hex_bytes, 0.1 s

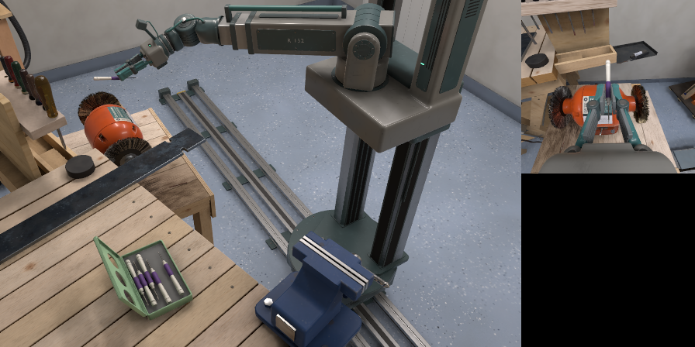R -399 745 1223, -82 34 -46, -49 -1 87, 9. Camera 1053, 0 68 73, 100 0 0

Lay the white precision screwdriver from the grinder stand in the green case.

8926E586E8C479276EEEB
